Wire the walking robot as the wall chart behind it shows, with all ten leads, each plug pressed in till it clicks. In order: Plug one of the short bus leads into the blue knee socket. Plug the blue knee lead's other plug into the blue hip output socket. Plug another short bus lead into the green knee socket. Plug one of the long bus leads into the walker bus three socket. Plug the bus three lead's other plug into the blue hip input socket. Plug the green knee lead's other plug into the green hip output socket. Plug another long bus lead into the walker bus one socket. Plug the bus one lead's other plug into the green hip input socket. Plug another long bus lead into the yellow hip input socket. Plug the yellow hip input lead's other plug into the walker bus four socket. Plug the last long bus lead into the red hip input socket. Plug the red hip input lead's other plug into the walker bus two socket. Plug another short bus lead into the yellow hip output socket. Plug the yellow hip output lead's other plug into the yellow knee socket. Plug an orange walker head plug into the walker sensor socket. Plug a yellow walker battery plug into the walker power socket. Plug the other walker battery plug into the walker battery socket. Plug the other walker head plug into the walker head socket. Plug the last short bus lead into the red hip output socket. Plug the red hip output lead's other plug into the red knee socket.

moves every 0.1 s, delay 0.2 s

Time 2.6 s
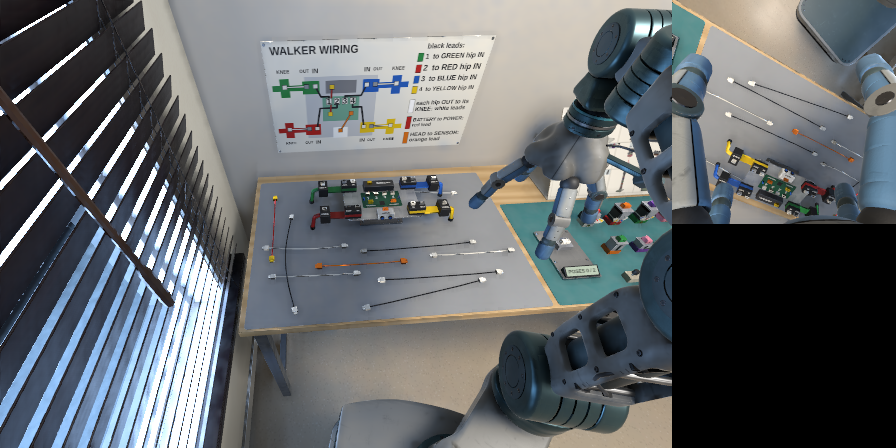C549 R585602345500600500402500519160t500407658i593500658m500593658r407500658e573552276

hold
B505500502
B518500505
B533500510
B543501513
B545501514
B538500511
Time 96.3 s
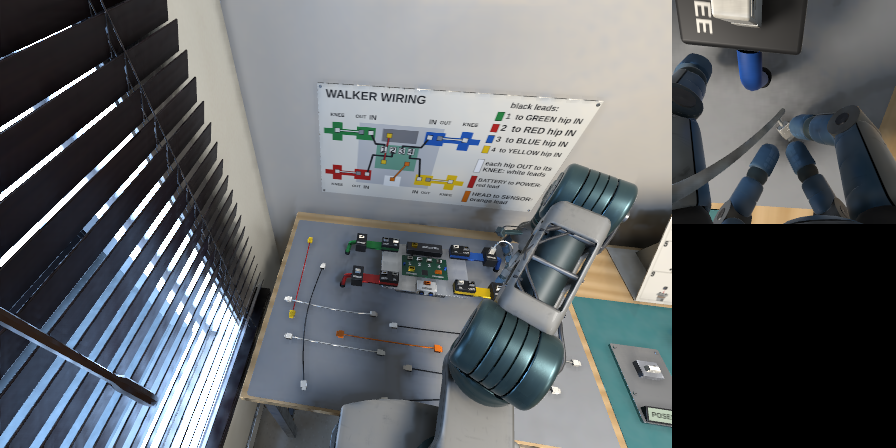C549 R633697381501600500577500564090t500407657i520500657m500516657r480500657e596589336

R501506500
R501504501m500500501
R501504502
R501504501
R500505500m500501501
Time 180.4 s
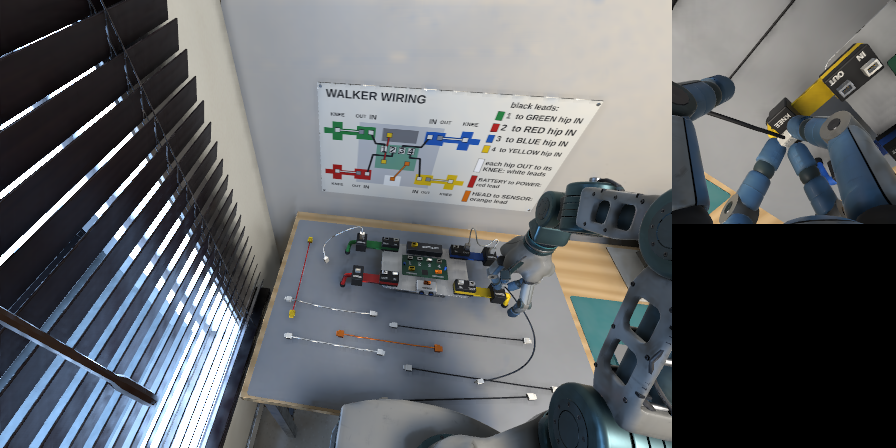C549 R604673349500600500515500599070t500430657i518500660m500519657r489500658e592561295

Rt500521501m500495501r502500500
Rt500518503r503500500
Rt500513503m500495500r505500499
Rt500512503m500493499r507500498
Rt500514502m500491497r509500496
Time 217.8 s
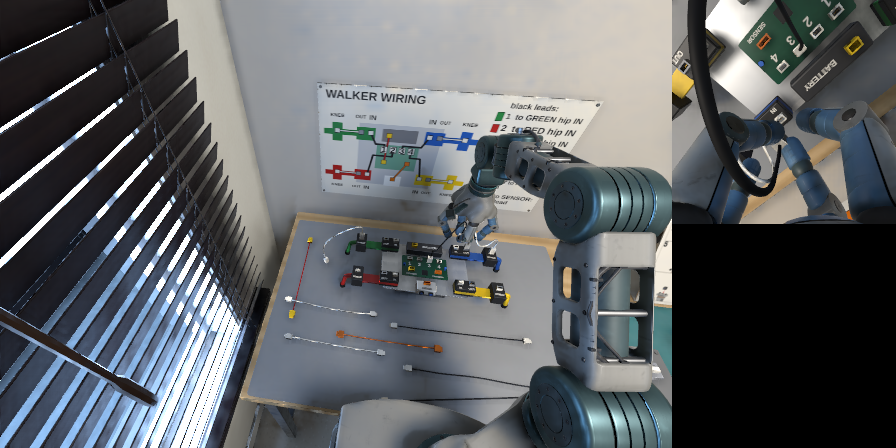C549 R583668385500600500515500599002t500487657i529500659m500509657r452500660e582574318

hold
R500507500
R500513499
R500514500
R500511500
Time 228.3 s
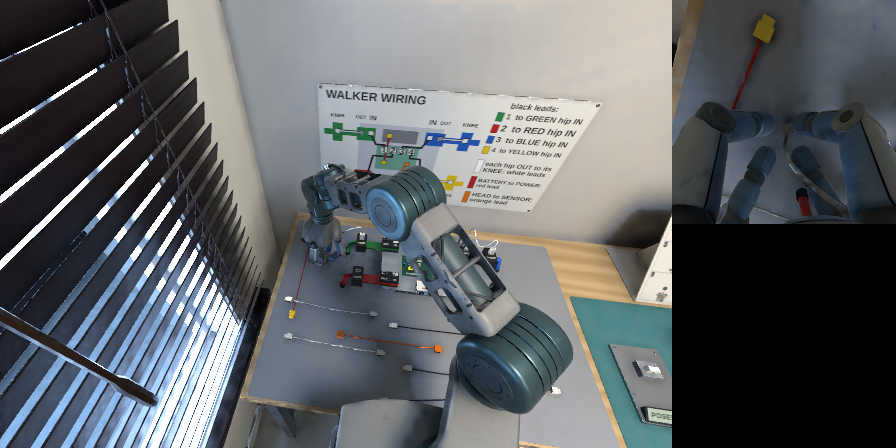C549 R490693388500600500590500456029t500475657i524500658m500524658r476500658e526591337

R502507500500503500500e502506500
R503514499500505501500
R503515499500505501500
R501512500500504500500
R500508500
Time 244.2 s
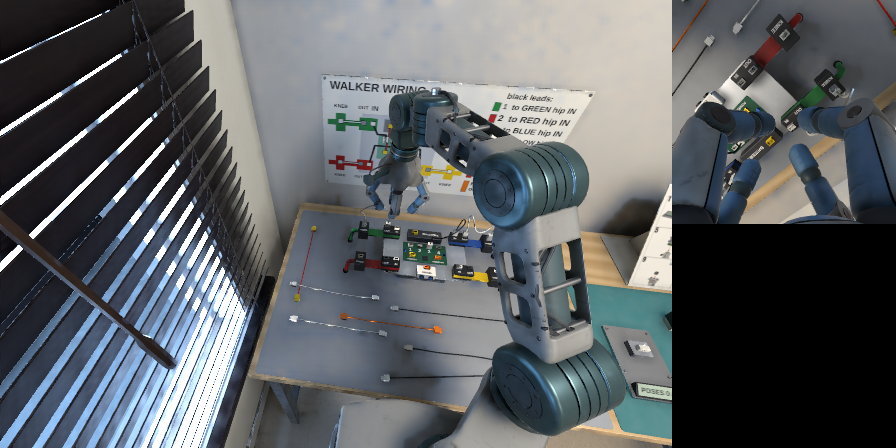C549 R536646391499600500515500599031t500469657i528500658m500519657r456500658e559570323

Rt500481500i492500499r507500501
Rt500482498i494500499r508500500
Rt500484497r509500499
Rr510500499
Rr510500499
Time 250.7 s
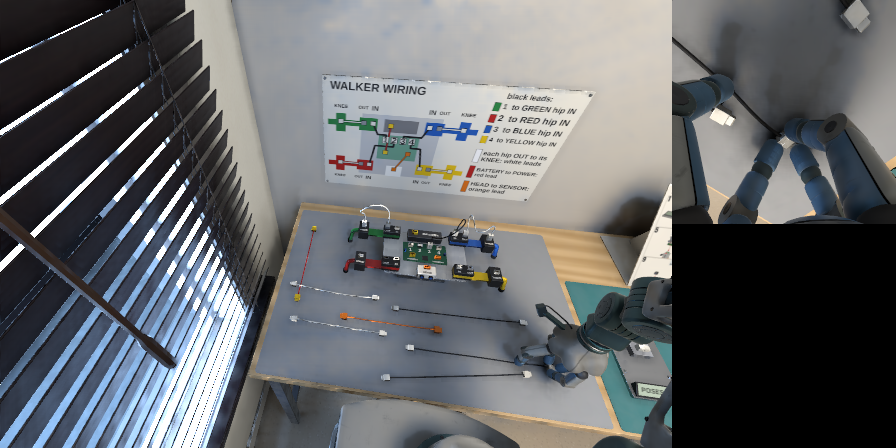C549 R628700310500600500599500484075t500429657i514500660m500523660r486500660e610570284

Ri486500493m500493497r512500494
Rr514500493
Rm500497500
Ri486500493m500499500r514500493
hold
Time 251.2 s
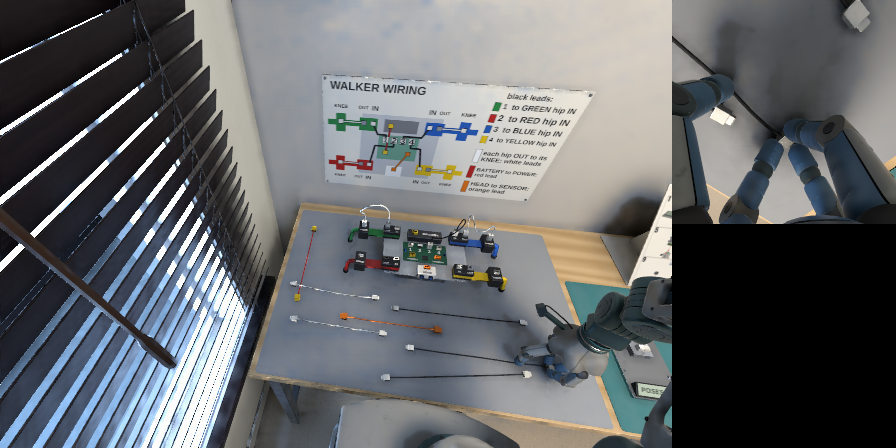C549 R628700310500600500599500484071t500429657i513500660m500519657r486500660e610570284

R499504500m500499500
R499500500
R499494500m500498500
R498487500500498500500
R496481501500495500500
R491473503500491500500
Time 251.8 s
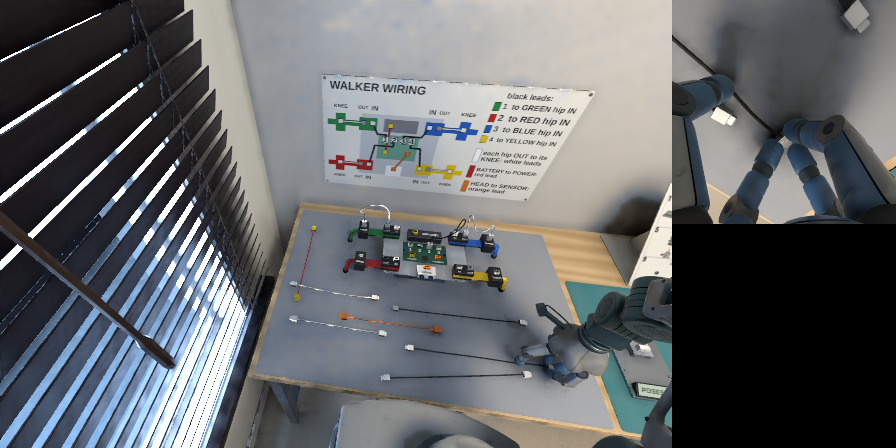C549 R627697310500600500599500485070t500429657i513500660m500518658r486500660e609568282

R486465504500486500500
R482455505500482500500
R481449506499479500500
R480446507499477500500
R479445507499477501500
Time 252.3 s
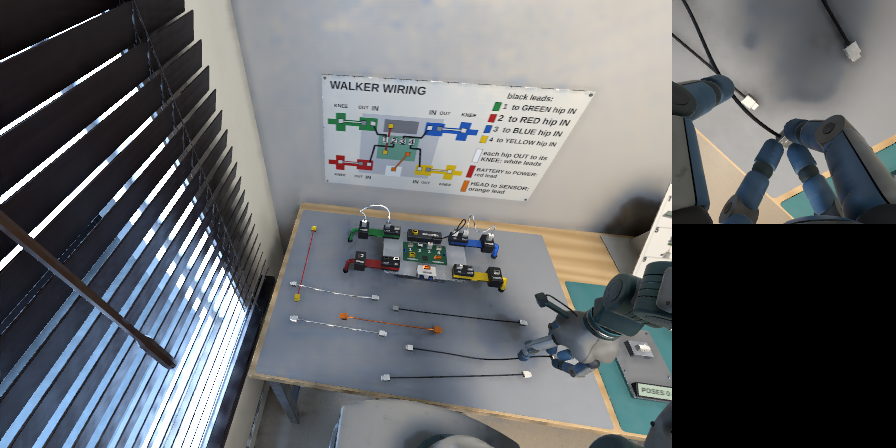C549 R620677312501600501599499512069t500429657i513500660m500518658r486500660e597557269

R478445507499478501500
R476446508499477500500
R471450509499476500500
R466455511499476501500
R459463513499476501500
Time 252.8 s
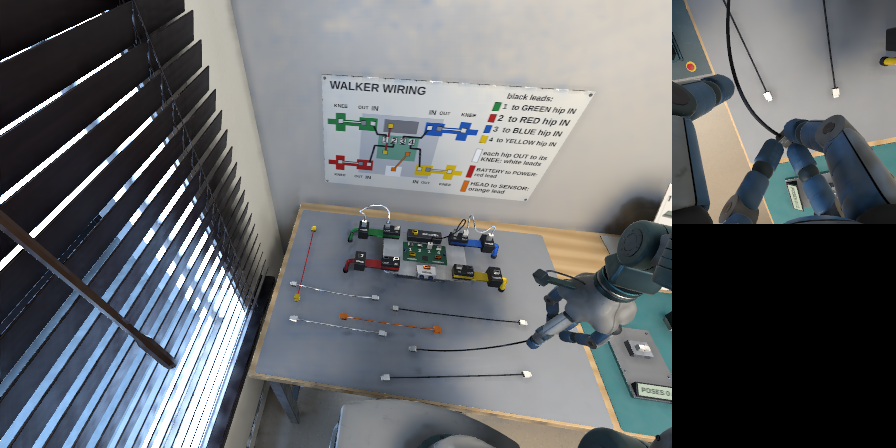C549 R609651315501600501588499548069t500429657i513500660m500518658r486500660e587552253

R453470515499476501500
R448477517499477500500
R445481518499477500500
R444484518500477501500
R445484518500478501500
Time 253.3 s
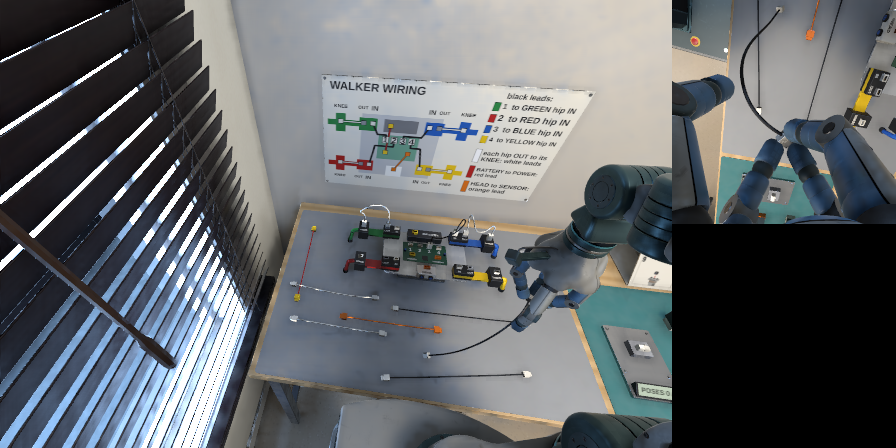C549 R582633324501600500555499583069t500429657i513500660m500518658r486500660e585553253

R447486518500478501500
R450491519500479500500
R463507521500483500500
R478522523500489501500
R493534523500495501500
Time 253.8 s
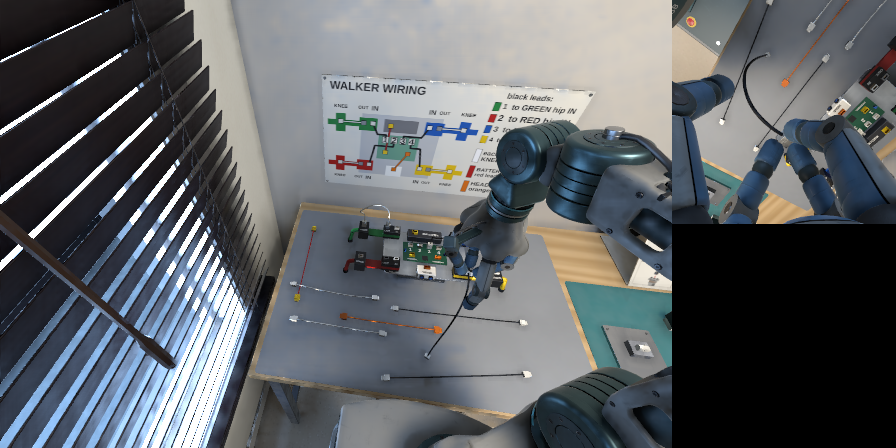C549 R557627333501600501523499597069t500429657i513500660m500518658r486500660e582552267

R502539521
R507541520
R508541519e494509527
R508541520e495511527
R509541519501500500500e495512527
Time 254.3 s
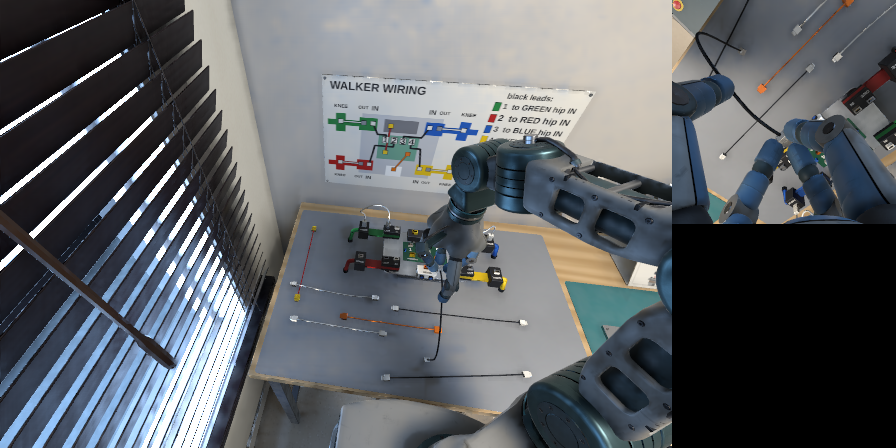C549 R556648345501600499515501599069t500429657i513500660m500518658r486500660e577554283

R508539522
R508536523
R507528523
R506521522
R506516523
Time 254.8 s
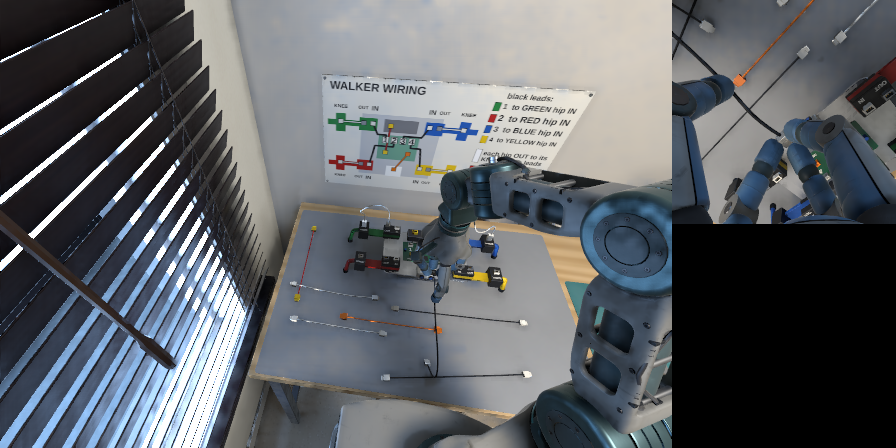C549 R559667357501600499515501599069t500429657i513500660m500518658r486500660e574561299

R505513523
R504511524
R504509521
R503505513
hold
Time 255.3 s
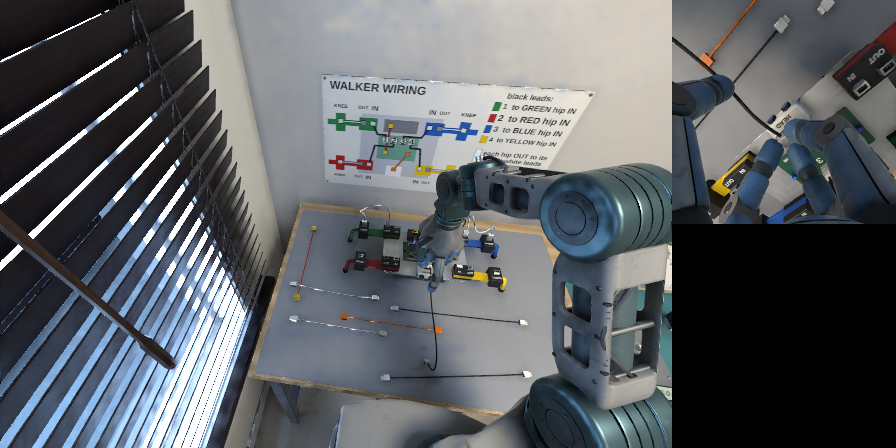C549 R561674369500600500515500599069t500429657i513500660m500518658r486500660e573567311

hold
hold
hold
R499501500
R499505500
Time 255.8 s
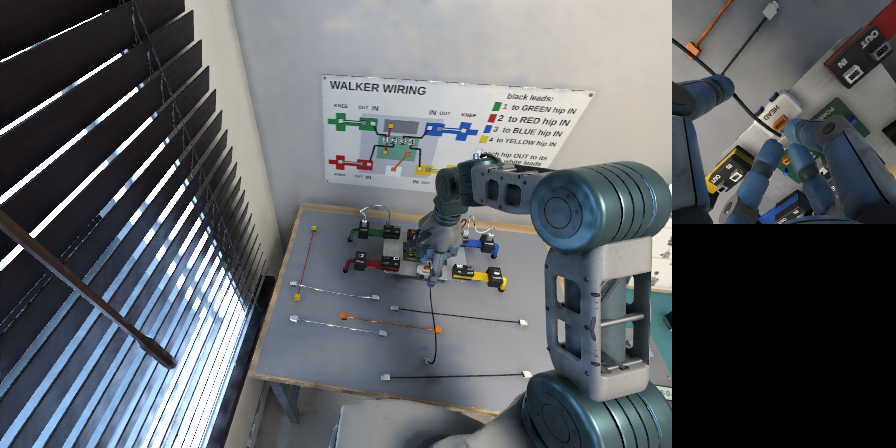C549 R562675370500600500515500599069t500429657i513500660m500518658r486500660e573568312

R498509499
R499510499500500501500
R499508500
R501506501
R500507501
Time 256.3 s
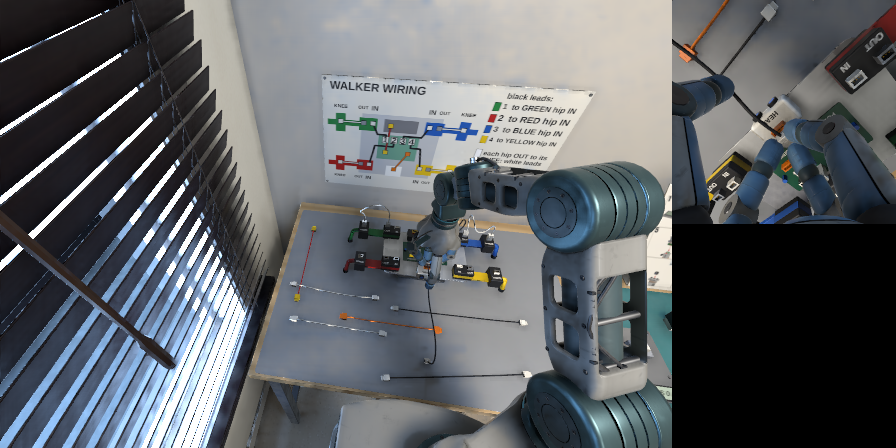C549 R561678370500600500515500599069t500429657i513500659m500517658r486500659e572569314

R500508500
R500509499i495500497m500501499r506500497
Ri493500496m500501500r509500496
R500506498i491500495r513500494
R500500498i487500493
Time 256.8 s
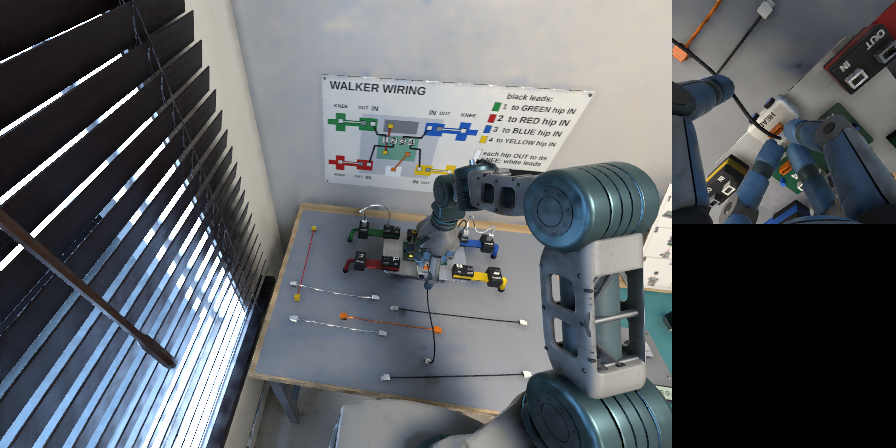C549 R561679371500600501516499599069t500429657i514500659m500517657r486500659e572570314

R500495499
R499490498r513500494
R499487496
R499490491
R499496487
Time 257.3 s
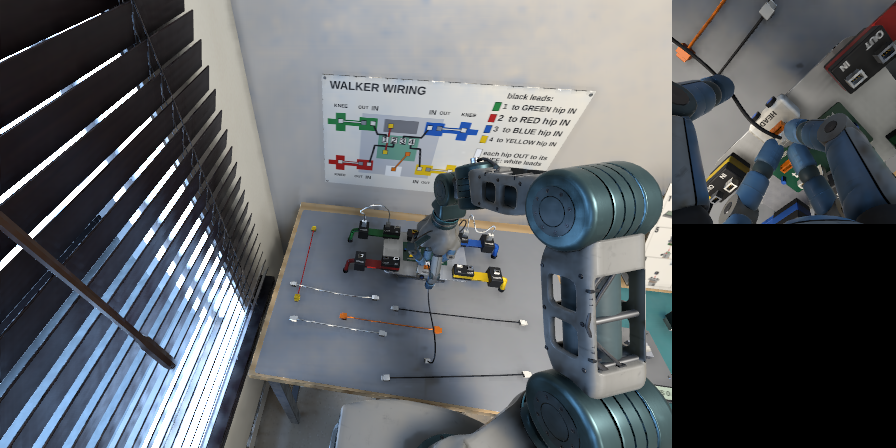C549 R561676370500600500515500599070t500429657i514500659m500518658r486500659e573568312

R499499490
hold
hold
hold
hold
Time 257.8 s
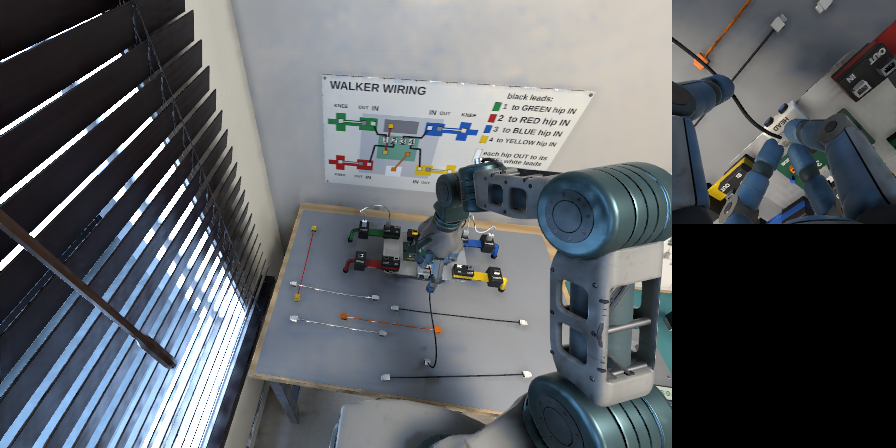C549 R561675366500600500515500599070t500429657i514500659m500518658r486500659e573566309

Rt500513500i494500498m500496500r506500497
Rt500522501i490500497r509500496
Rt500513504i490500496r513500494
Rt500511504i487500495r514500493
Rt500512502i486500493
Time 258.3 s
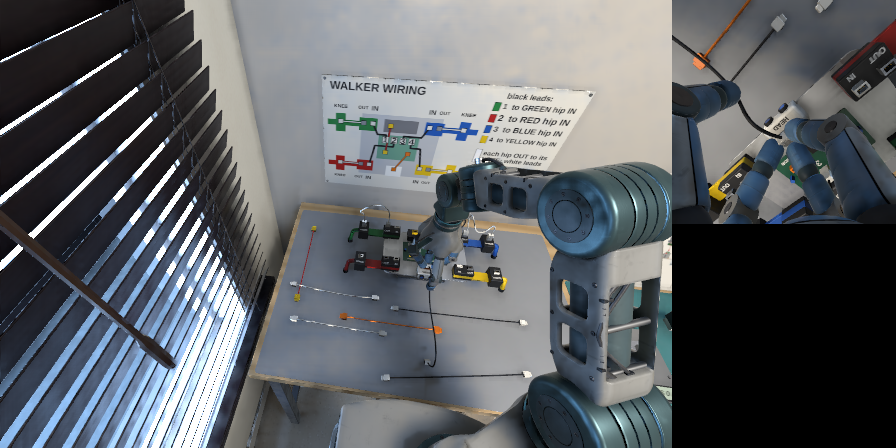C549 R561675366500600500515500599052t500444658i514500660m500515658r486500659e573566309

Rt500517500m500497499
Rt500518499m500496499
Rt500517498m500497499
hold
hold
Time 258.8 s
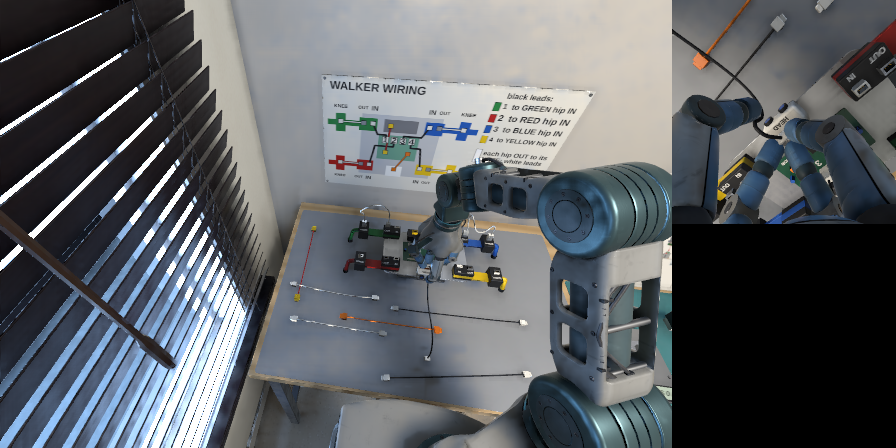C549 R561675366500600500515500599028t500466661i514500660m500513658r487500659e573566309

hold
hold
R499501495
R498504491
R499507493
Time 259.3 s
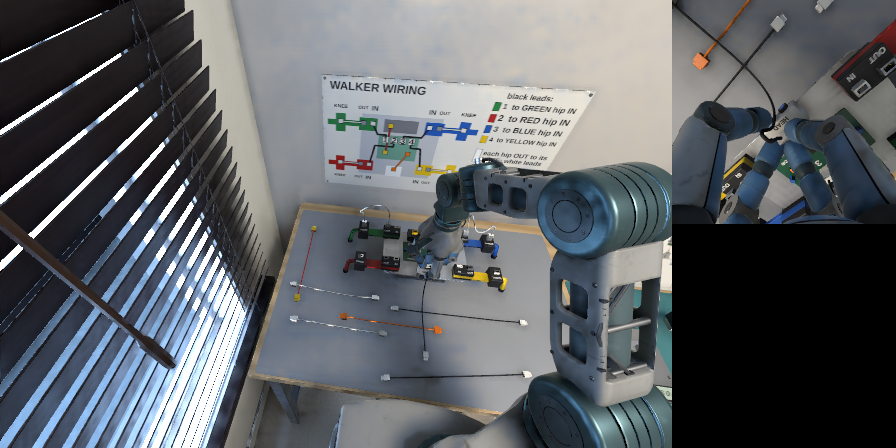C549 R561675366500600500515500599023t500471660i514500660m500513657r487500659e573566309

R500508498
R500506502
R500502504
R501500506
R501500506
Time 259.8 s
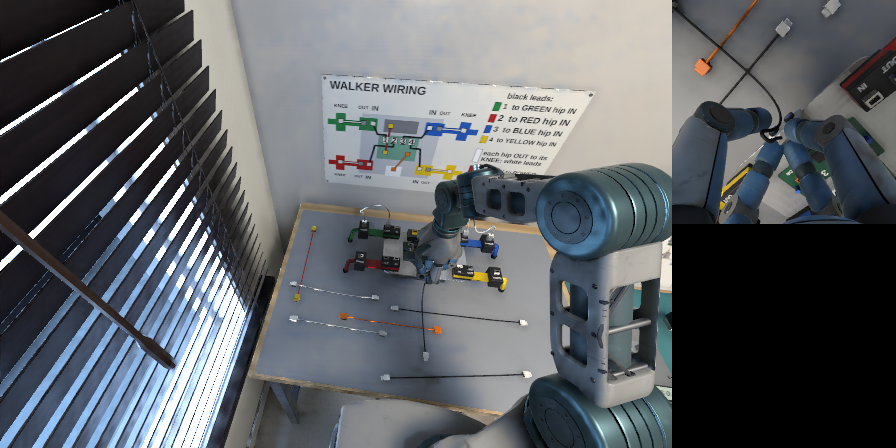C549 R560678364500600500515500599022t500471660i514500660m500513657r487500659e573567310

R501501505
R501502505
R501502505
R501502504t500510498i494500496m500504501r505500497
R500502504i493500496m500506502r509500495
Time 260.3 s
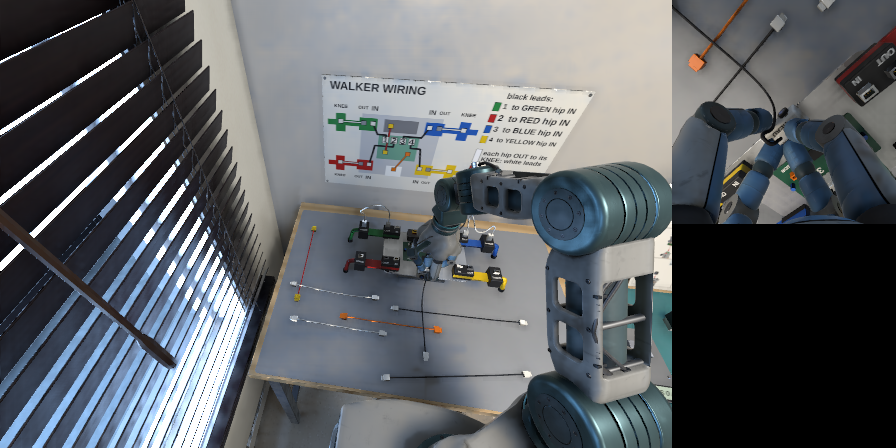C549 R561678367500600500515500599020t500472659i514500660m500511656r487500659e573568312

Ri491500495m500509504r512500494
Ri487500493r514500493
R500501502i486500493m500500501
Rt500506499i496500498m500491498r503500498
Rt500506500m500490498r503500499
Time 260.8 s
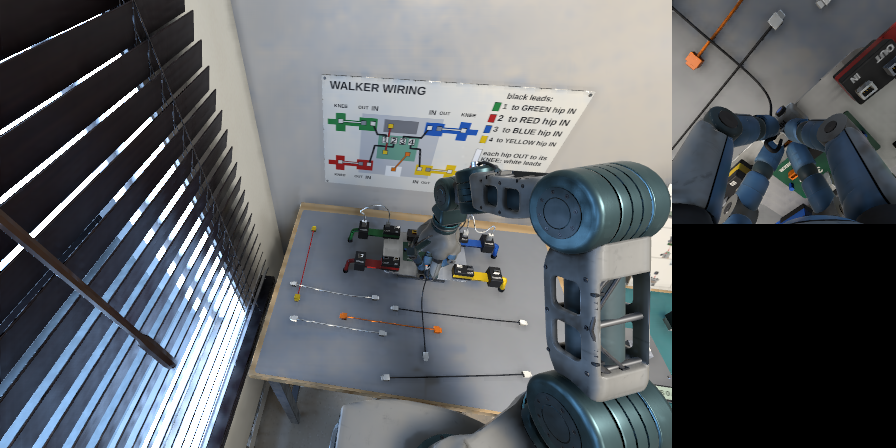C549 R561678367500600500515500599019t500481658i514500659m500518660r487500659e572568312

Rt500501499m500491498
Rt500507496i486500493m500490494r513500494
Rt500515492i474500486m500479487r526500486
Rt500523487i463500475m500470477r536500475
Rt500524486i461500472m500468475r539500472
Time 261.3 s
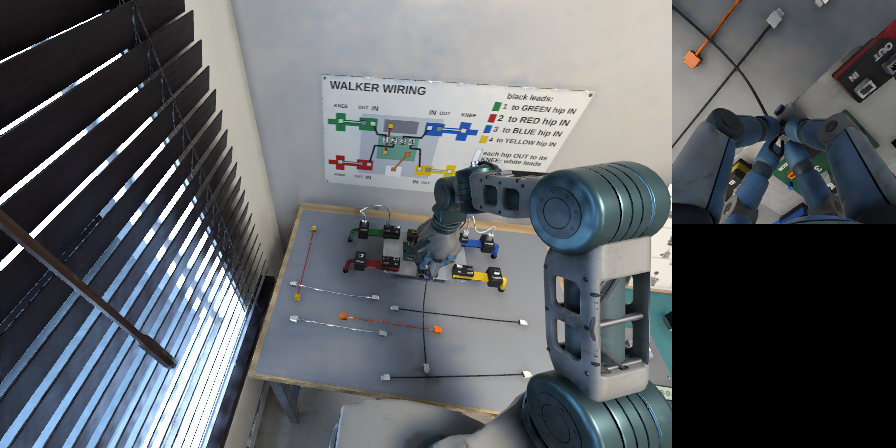C549 R561678367500600500515500599007t500483657i514500659m500509657r487500659e572568312

Rt500522487
hold
R500498500
R500495499
R500490499
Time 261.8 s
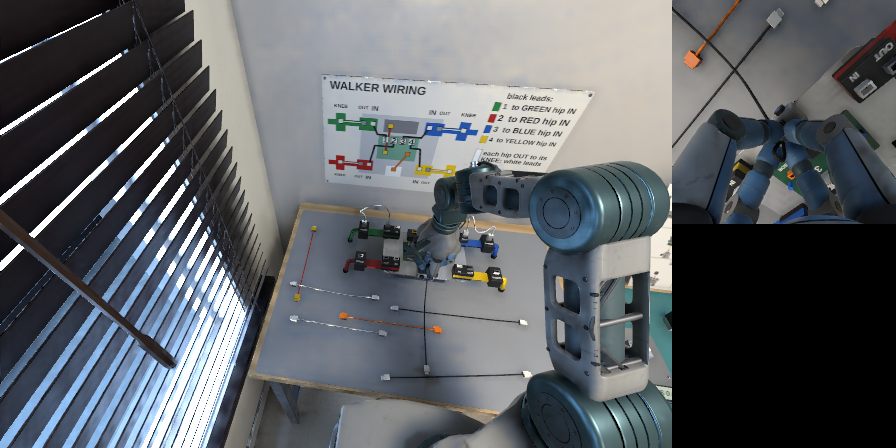C549 R561678367500600500515500599004t500486656i513500659m500509657r488500659e572568312

R499486500
R500490500
R500496500
hold
R500499500
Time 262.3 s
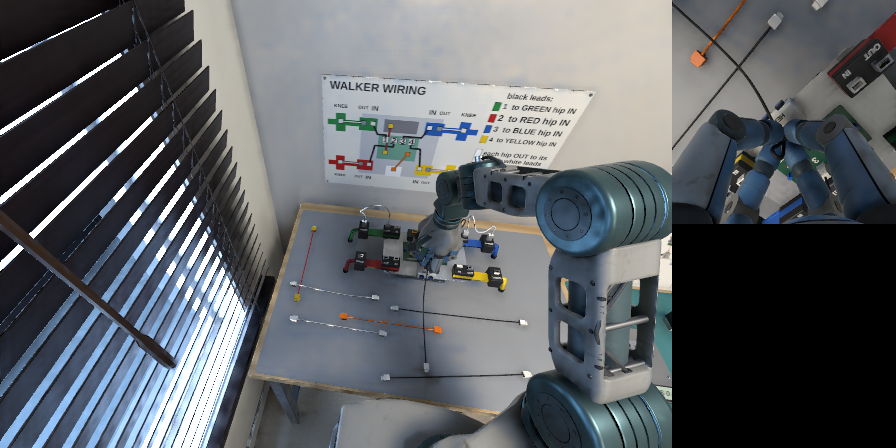C549 R561674367500600500515500599003t500487656i513500659m500508657r488500659e573566310

hold
hold
Rt500519489i505500499r494500500
Ri506500500
Ri506500500r486500505
Ri506500500r486500505
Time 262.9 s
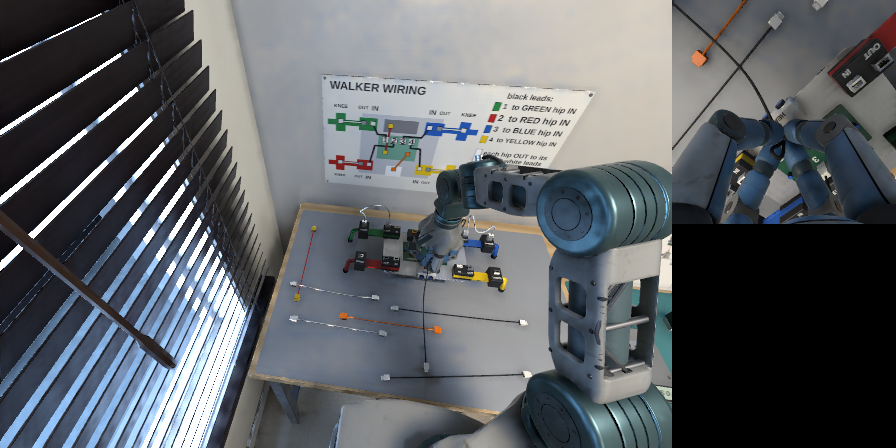C549 R561673367500600500515500599003t500487656i516500659m500508657r485500659e573566310

Ri506500499r486500504
Ri507500500r485500503
Ri507500501r485500502
Rr485500502
Rr485500501
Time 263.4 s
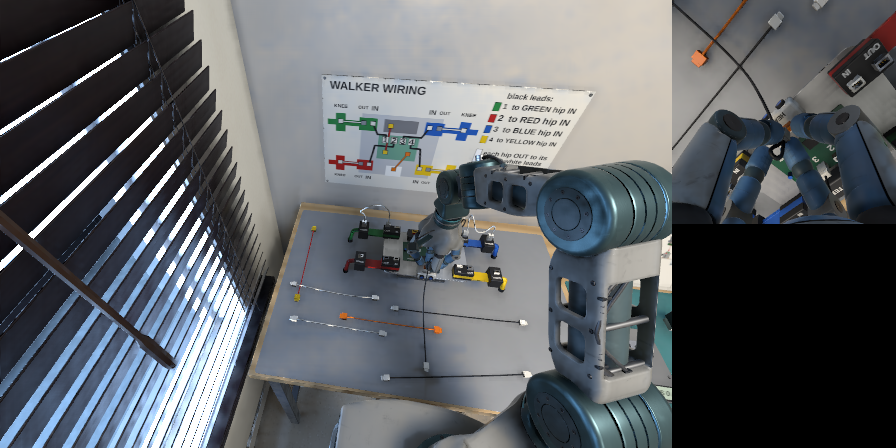C549 R561674367500600500515500599003t500487656i524500658m500508657r466500664e573566310

hold
hold
R498494506r484500499
R496489514r484500499
R493492527r484500499e496511515
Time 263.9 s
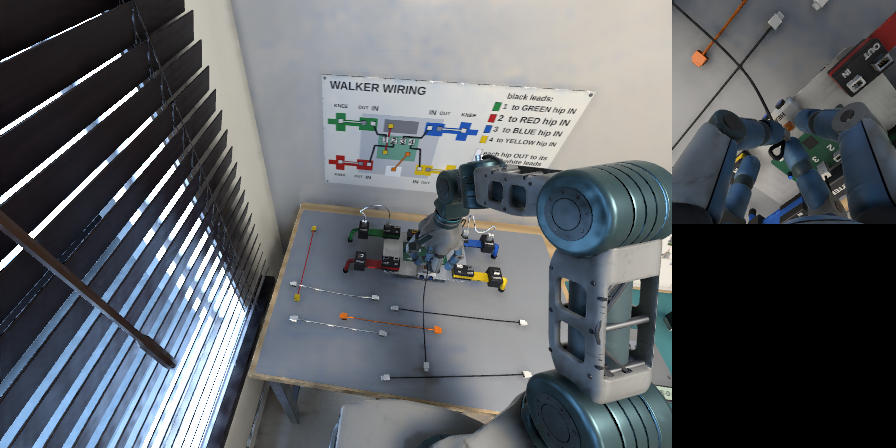C549 R560673368500600500515500599003t500487656i528500659m500508657r447500666e573566310

R490497537r484500498e492516525
R489500542r484500497
R489501541r484500496
R492506530
R495511518
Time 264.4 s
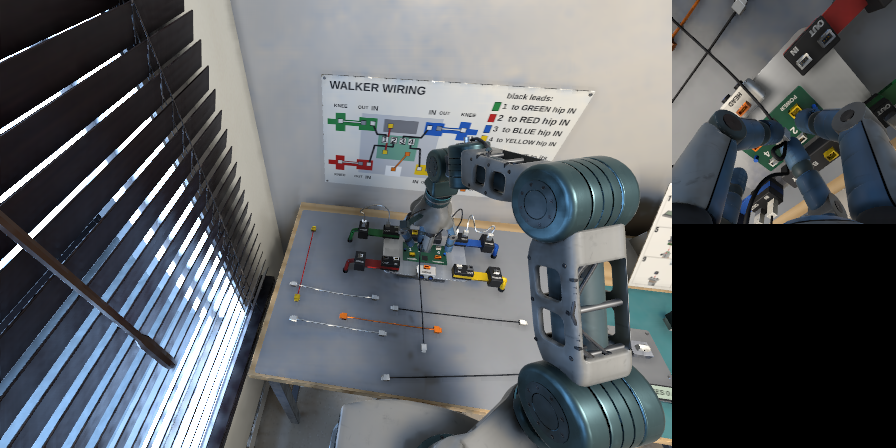C549 R556671386500600500515501599002t500487656i528500659m500508657r422500663e569573323

R498509508
hold
hold
hold
hold
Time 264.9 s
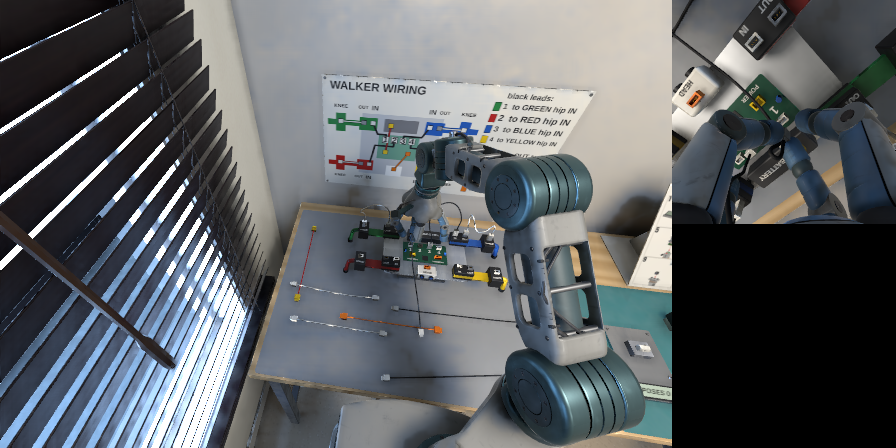C549 R554674391500600500515500599003t500487656i528500659m500508657r416500661e567577328

R500500500
hold
hold
hold
hold
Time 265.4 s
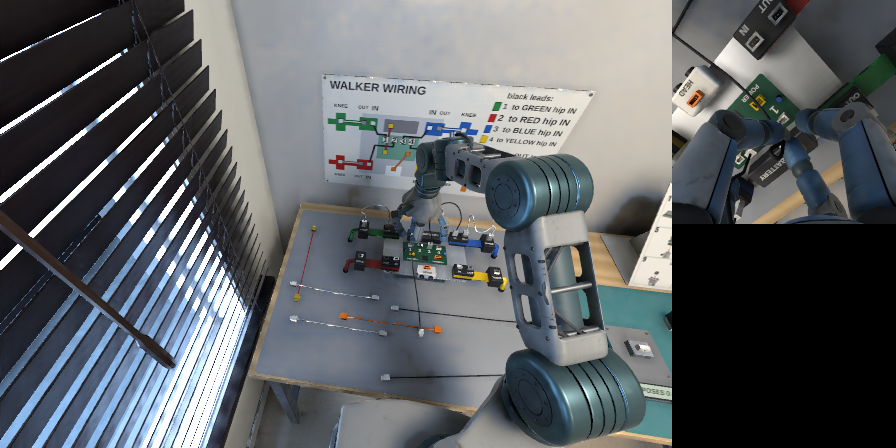C549 R554674391500600500515500599003t500487656i528500659m500508657r416500661e567577328

Ri504500499r489500496
Rr485500494
Ri502500498r486500494
Rr490500496
hold
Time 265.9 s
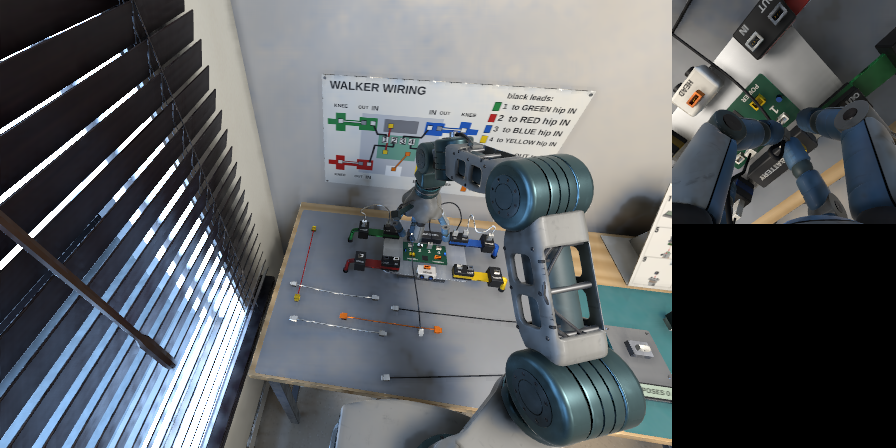C549 R554674391500600500515500599003t500487656i531500659m500508657r406500657e567577328

hold
hold
hold
hold
hold
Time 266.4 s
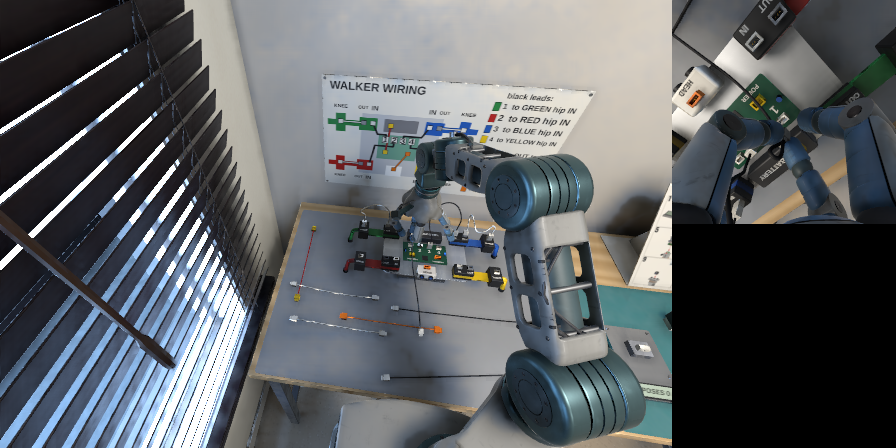C549 R554674391500600500515500599003t500487656i530500657m500508657r398500654e567577328

R500506500
R500513500
R500514500
R500511500
R500508500
